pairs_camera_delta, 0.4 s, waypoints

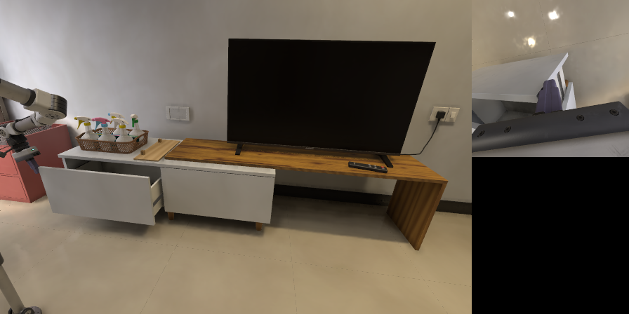R -1022 72 1187, 31 89 32, -94 24 26, 0. Base. Camera 905, 3 -93 -38

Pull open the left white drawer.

position x=-1 y=+39 z=-89 rotation rx=-1.3 ry=+1.6 rz=-1.6 | base forward=+0 left=+0 turn_left=+0.0
